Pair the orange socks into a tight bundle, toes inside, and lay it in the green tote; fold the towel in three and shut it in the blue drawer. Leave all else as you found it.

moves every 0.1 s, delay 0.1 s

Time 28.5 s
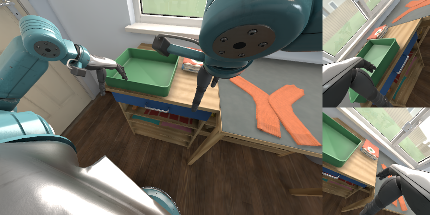C552 R529555302500600500555500583096t515488623i521606624m504606625e578493243 L451575334500600500445500417096t515512623i521394624m504394625e381562285 E534552

hold
R500497500 L500498500
R499491499e501498500 L500492499e502497501
R499484499e501494500 L499484499e502492501
R499478498501500500500e500488497 L499477499501500499500e501483500
R500474499e499485495 L499474499e500478502
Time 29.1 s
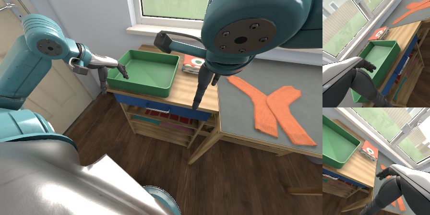C552 R531554304500600501555499583096t515488623i521606624m504606625e580496246 L453574336501600501445501417096t515512623i521394624m504394625e384564289 E534552

R500473500e498484495 L500473500e500477504
R500477500e497484495 L500476500e500477503
R500481500e497485496 L500481500e499479500
R500482500e497485496 L500482500e499479500
R500482500e497485496 L501482500e499480500
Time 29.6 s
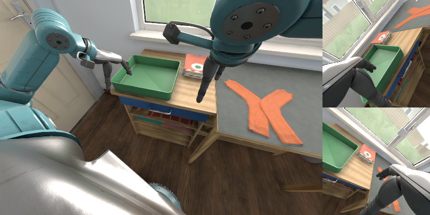C552 R534553308500600501555499583096t515488623i521606624m504606625e582500248 L456573341501600501445501417096t515512623i521394624m504394625e386565294 E534552

R500482500e498486496 L500482500e499480500
R501483501e498487497 L500483500e499481499
R501483501e498486497 L500483501e500480499
R500481500e497483496 L500481501e500478500
R500482500e497485497 L500482500e500479500
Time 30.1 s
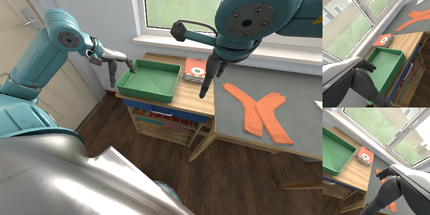C552 R537553313500600501555499583096t515488623i521606624m504606625e583501250 L459574346501600501445501417096t515512623i521394624m504394625e389563298 E534552

R501486501e498488498 L501485500e500482500
R501492502499500500500e499491499 L501491501499500501500e501487498
Re500497501 Le502495500
L500500501500500500500
hold
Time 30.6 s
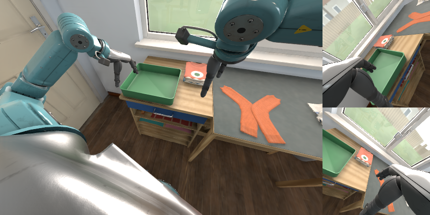C552 R539557316500600500555500583096t515488623i521606624m504606625e584505252 L461577348500600500445499417096t515512623i521394624m504394625e391564301 E534552

hold
hold
L500499499
R498502499500500502500
R494505497498501506500 L500500500
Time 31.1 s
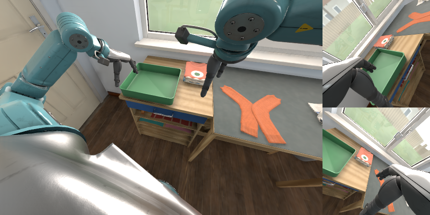C552 R538556316499600500555501583096t515488623i521606624m504606625e585505252 L461576348500600500445500417096t515512623i521394624m504394625e391564301 E534552

R489508493496501511500
R484510490495502516500e510508498
R479511487493503521500e511510498
R474510483491505526500e514515498
R470508480488506530500e515520499
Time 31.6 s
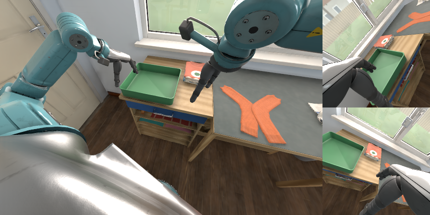C552 R529561310472596491555524580096t515488623i521606624m504606625e588509252 L461576348500600500445500417096t515512623i521394624m504394625e391564301 E534552

R467502478486508534500e518521496
R465495476483510538500e518525496
R465486475480513541500e521529493
R468477476476515544500e521531491
R474466479472517546500e522535488
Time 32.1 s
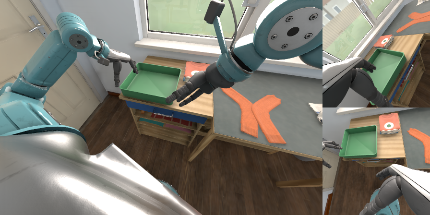C552 R507555296412542479528582549096t515488623i521606624m504606625e600524249 L461576348500600500445500417096t515512623i521394624m504394625e391564300 E534552

R483456485468519547500e521537486
R496447494464520549500e520538483
R511440505461522551500e519538479
R528438516457523553500e517539477
R547442528454523554500e515538474
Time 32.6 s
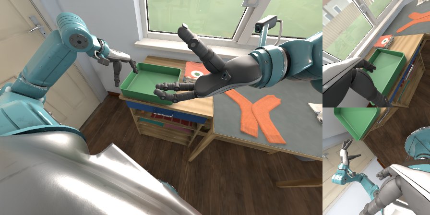C552 R508523297414453521450586489096t515488623i521606624m504606625e610543239 L461576348500600500445500417096t515512623i521394624m504394625e391564301 E534552

R567454538451522556500e513536472
R583470542450521557500
R593491540449519557500
R596513534449517558500
R594534526449515558500
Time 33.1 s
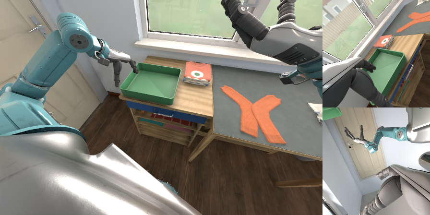C552 R554512320493461592404479484096t515488623i521606624m504606625e616560223 L461576348500600500445500417096t515512623i521394624m504394625e391564301 E534552

R587551515451514557500
R577564502453513556500e502522463
R563572490455512554500e500520464
R549575479457512551500e500515465
R537573470459513546500e500510466
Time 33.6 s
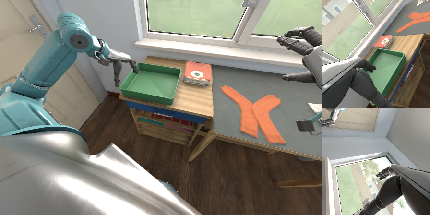C552 R593549319508553584467421552096t515488623i521606624m504606625e618570203 L461576348500600500445500417096t515512623i521394624m504394625e391564301 E534552

R526567462462512537500e500505468
R518557457465511526500e501500471
R514547456469509515500e501496476
R513538457472506506500e501494480
R513531459475503499500e502492483
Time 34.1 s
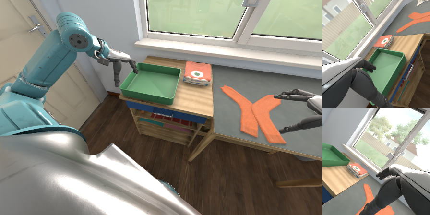C552 R603580295489592538509463592096t515488623i521606624m504606625e619570188 L461576348500600500445500417096t515512623i521394624m504394625e391564301 E534552

R512524462479502496500e502492486
R511518466482501495500e501492488
R510514469484500495500e501493491
R508510474487499495500e501494493
R506507480490499496500e501496495
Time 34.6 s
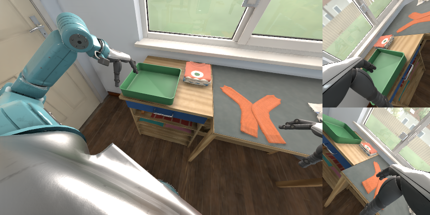C552 R608589278497600509509491599096t515488623i521606624m504606625e619566182 L461576348500600500445500417096t515512623i521394624m504394625e391564301 E534552

R504504486493500497500
R502502492496500499500
R501501497498500500500
R500500500
hold
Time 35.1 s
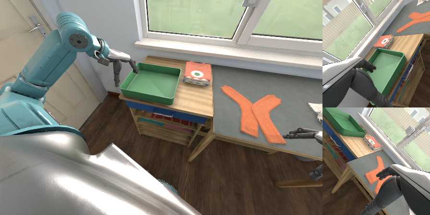C552 R610591272500600500508500600096t515488623i521606624m504606625e620564180 L461576348500600500445500417096t515512623i521394624m504394625e391564301 E534552

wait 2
L501501500
L505502500500502499500
L510504501499504499500e504502504
L514506501499505499500e507504507
L518508501499507498500e509505508
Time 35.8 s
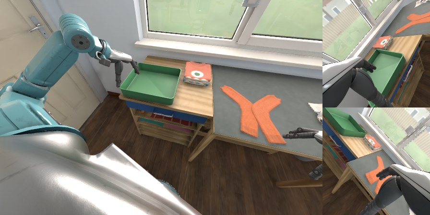C552 R610591272500600500508500600096t515488623i521606624m504606625e620565180 L464578349501600499442500419096t515512623i521394624m504394625e392565302 E534552

L523510501499508498500e511505510
L527510500499510498500e513504512
L529511499499511498500e514504513
L530511499500511499500e515504514
L531511498500511499500e514502514
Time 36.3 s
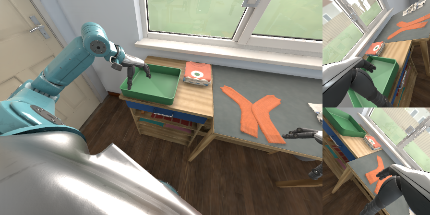C552 R610591272500600500508500600096t515488623i521606624m504606625e620565180 L477583349503600497429500430096t515512623i521394624m504394625e399567309 E534552

L530510497501512500500e516499515
L528510497501511500500e514498513
L525509497501510500500e513497512
L521508497502509501500e512496511
L517507497502508501500e509496509
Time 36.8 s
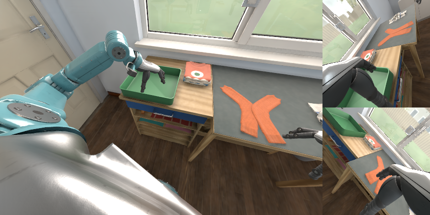C552 R610591272500600500508500600096t515488623i521606624m504606625e620565180 L491588348502600498417500444096t515512623i521394624m504394625e405566315 E534552

L513506498501506501500e507496507
L509504498501504500500e505497504
L505502499501502500500e502498502
L502501499500501500500e501499501
hold
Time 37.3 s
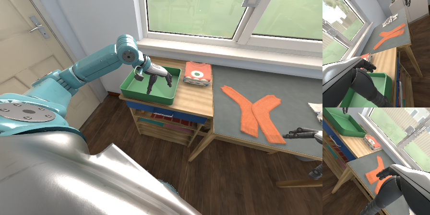C552 R610591272500600500508500600096t515488623i521606624m504606625e620565180 L497591347500600500412500453096t515512623i521394624m504394625e409565319 E534552

hold
hold
B501498501
B504493503
B508486506
B512479510
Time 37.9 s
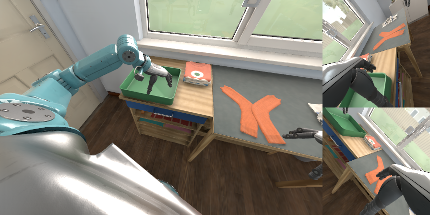C552 R610590272500600500508500600096t515488623i521606624m504606625e621565180 L498591346500600500412500453096t515512623i521394624m504394625e410565318 E534552

B517472513
B521465515
B524459518
B527454521
B529450523
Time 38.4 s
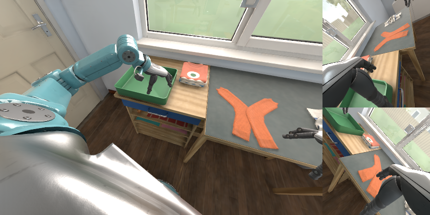C552 R610591272500600500508500600096t515488623i521606624m504606625e620565180 L497591346500600500412500453096t515512623i521394624m504394625e409565319 E534552

B532447524
B534444525
B535442526
B535441527
B535442527
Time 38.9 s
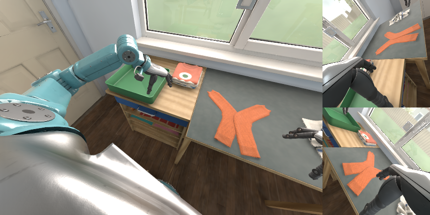C552 R610591272500600500508500600096t515488623i521606624m504606625e620565180 L497591346500600500412500453096t515512623i521394624m504394625e409565319 E534552

B535443527
B534444526
B532446524
B530450522
B527454521
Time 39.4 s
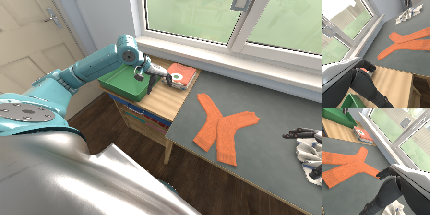C552 R610591272500600500508500600096t515488623i521606624m504606625e623565181 L497591347500600500412500453096t515512623i521394624m504394625e411565318 E534552

B524459519
B520465516
B517471513
B513478510
B509485507
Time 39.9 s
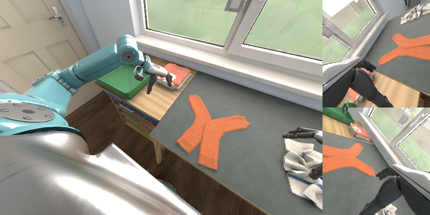C552 R610591272500600500508500600096t515488623i521606624m504606625e619565180 L497591346500600500412500453096t515512623i521394624m504394625e409565319 E534552

B504492504
hold
hold
hold
hold
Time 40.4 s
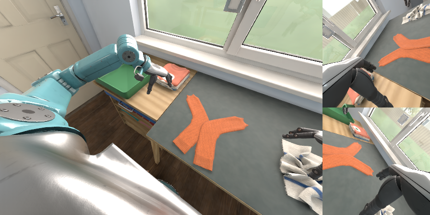C552 R610591272500600500508500600096t515488623i521606624m504606625e620565180 L497591346500600500412500453096t515512623i521394624m504394625e409565319 E534552

hold
hold
E498500
E481500
E452499
E420499
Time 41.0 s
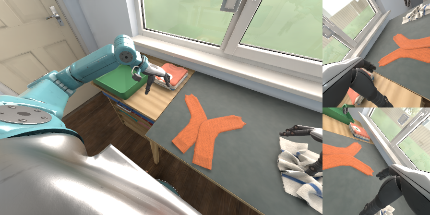C552 R606591280500600500501500600096t515488623i521606624m504606625e623565189 L489591346500600500415500447096t515512623i521394624m504394625e403565312 E530552

E399499
E396499
E413499
E445499
hold
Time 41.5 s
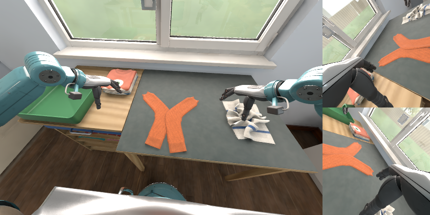C552 R570591323500600500454500589096t515488623i521606624m504606625e627565251 L435591326500600500450500413096t515512623i521394624m504394625e375565256 E502552

hold
hold
hold
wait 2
R494506509500508500500t500502501i500498501m500497500
R488512518500516500500t500508501i500492501m500492500
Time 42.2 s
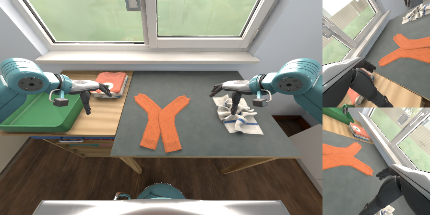C552 R567591326500600500451500587096t515488623i521606624m504606625e626565255 L432591324500600500453500412096t515512623i521394624m504394625e374565252 E500552

R484515523500519500500t500511501i500489501m500488500
R484515522501519500500t500512500i500487500m500488500
R485514522501518499500t500512500i500489500m500488500
R486515522501518499500t500512500i500489500m500488500
R485515522501519500500t500514500i500488500m500488500
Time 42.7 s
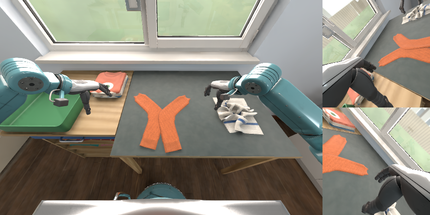C552 R559598337500600500481500598073t515503624i521590625m504591625e615574267 L432591324500600500453500412096t515512623i521394624m504394625e374565252 E500552

R485515521501519500500t500505500i500498500m500499500
R485514521501519500500t501519498i500489499m500495499
R485515522500519500500t500502500i500497500m500496500
R485515522500518499500t500501500i500497500
R485514522501518499500
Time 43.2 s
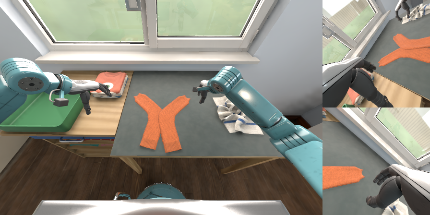C552 R550607350500600500520500598043t516520624i521576625m504579625e595582279 L432591324500600500453500412096t515512623i521394624m504394625e374565252 E500552

R485515521501519500500t500498500m500499500
R485515522501519500500
R485515522501518500500
R485514521501518500500
R486515520501518500500
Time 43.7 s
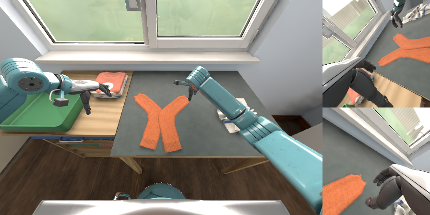C552 R542615361500600501552499585046t515517624i521577625m504578625e575583287 L432591324500600500453500412096t515512623i521394624m504394625e374565252 E500552

R487516519501516499500
R491520514500512499500
R494523509500508500500
R497526505
R499526502501501500500
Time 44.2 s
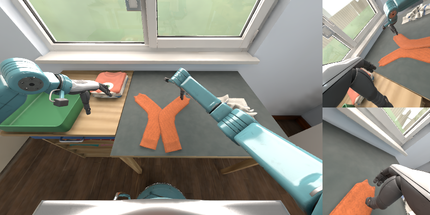C552 R537626369501600501571499571046t515517624i521577625m504578625e560581290 L432591324500600500453500412096t515512623i521394624m504394625e374565252 E500552

R501517500
hold
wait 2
R500502499
R500501499t500499501
Rt500499501
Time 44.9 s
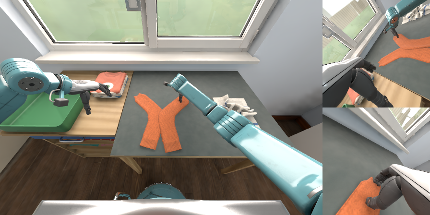C552 R537630369501600501571498571045t515517625i521577625m504578625e560582290 L432591324500600500453500412096t515512623i521394624m504394625e374565252 E500552

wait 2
Rt500505500i500495500m500495500
R499502498
R498502497t500505500i500495500m500495500
R498502498t500505500i500495500m500495500
R499502498t500505500i500495500m500495500
R499502498t500505500i500495500m500495500
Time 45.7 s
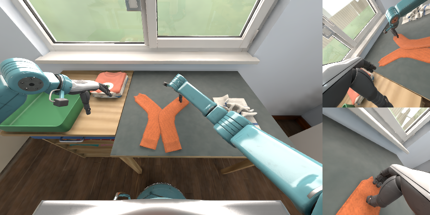C552 R536630369501600501571498571034t515522625i521570625m504571625e559582290 L432591324500600500453500412096t515512623i521394624m504394625e374565252 E500552

R499502498t500506500i500495500m500495500
R499502498t500506500i500495500m500495500
R499502497t500507500i500495500m500495500
R499502497t500507499i500494500m500495500e503499500
R499502498t500507499i500494500m500495500e503499501
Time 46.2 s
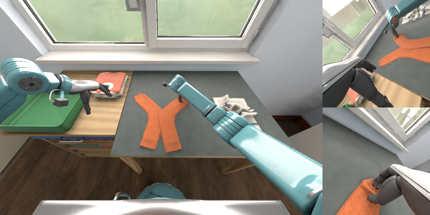C552 R535630367501600501571498571020t515528625i521562626m504563625e560582289 L432591324500600500453500412096t515512623i521394624m504394625e374565252 E500552

R499502498t500507500i500494500m500495500
Rt500506500i500494500m500495500
R500502498t500506500i500494500m500495500
R499502498t501508499i500493499m500494499
R499502498t500508499i500493499m500494500
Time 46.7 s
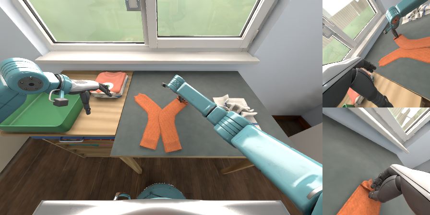C552 R534630367501600502571498571007t515533625i521555626m504557626e560582289 L432591324500600500453500412096t515512623i521394624m504394625e374565252 E500552

R499502498t500508499i500494498m500495499
R499502498t500503500m500495500
R499501498t500502499i500497499m500494499
R499498497t502519493i498488496m500494497
R496493495499498501500t504535483i497478489m501489493
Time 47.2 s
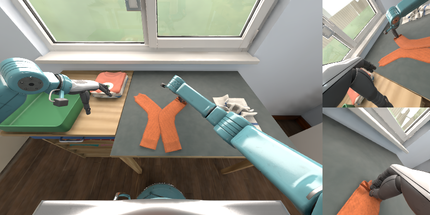C552 R533630366501600502571498570000t515537625i522551626m504550626e560583289 L432591324500600500453500412096t515512623i521394624m504394625e374565252 E500552

R492486492499495501500t507546473i496470483m501486491
R486477485498492501500t507544473
R480472479497490502500
R478472476498488502500t507544473
R478474475499486501500i496473483m500485491
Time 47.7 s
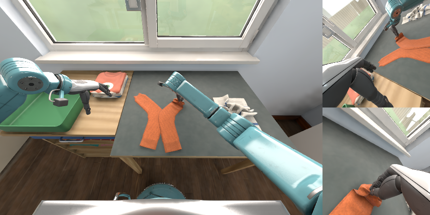C552 R526620358499600499561502579000t514541624i521547624m505550625e563584288 L432591324500600500453500412096t515512623i521394624m504394625e374565252 E500552

R480479474501485499500
R482484473503485499500
R484489472504484498500e512505494
R485493471505483497500
R486499471506484498500
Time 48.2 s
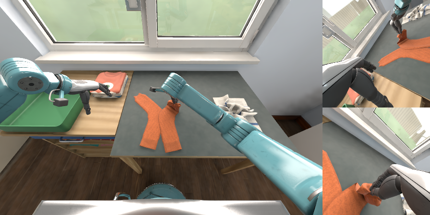C552 R517611345500600503539497592000t513541624i521546624m505550625e567586286 L432591324500600500453500412096t515512623i521394624m504394625e374565252 E500552

R488504471506485498500
R490509472506486498500
R491515472505488499500
R491521472505489500500
R492524472506489499500e516511484
